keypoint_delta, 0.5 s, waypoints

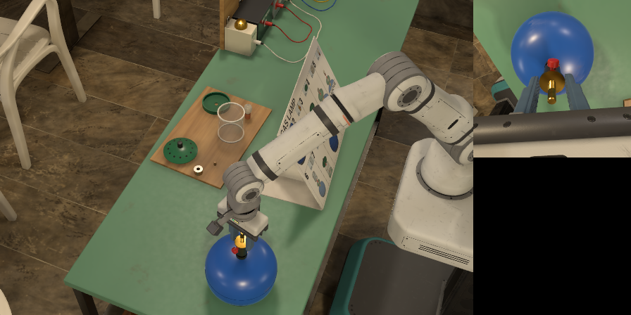R 30 1223 776, 1 100 0, -78 1 63, 35. Base. Camera 1414, 1 76 64, 100 -1 0

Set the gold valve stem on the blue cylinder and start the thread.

R501499500484501500511500500 B500500500
